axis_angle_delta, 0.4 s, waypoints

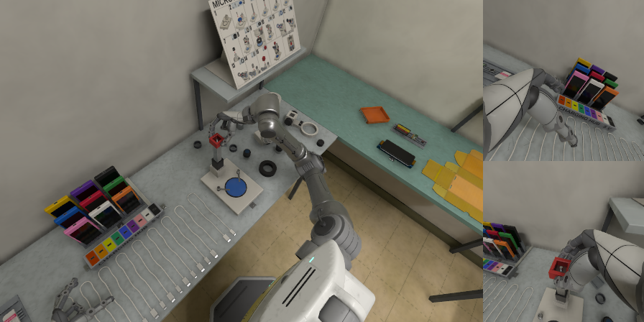R 606 -271 264, 1 56 -83, 100 0 2, 37, tips 14 24 134, 26 76 136, 7 77 135, -11 46 60. L 499 334 149, 39 -78 -50, -90 -44 0, 104, tips 9 10 133, 26 -112 135, 7 -113 135, -11 -44 71. Base. Camera 168 115 995, 35 -43 -83, -71 -70 7

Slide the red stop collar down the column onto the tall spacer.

right position: 0.0 -0.1 -6.1; gripper: 2.2; thumb: -0.1 2.0 -0.5; index: -0.1 -1.1 -0.3; middle: 0.0 -0.9 -0.3; ring: 0.0 0.0 0.0
left position: 0.0 0.0 0.0; thumb: 0.0 0.0 0.0; middle: 0.0 0.1 0.0; ring: 0.0 0.0 0.0
base: 0.0 0.0 0.0
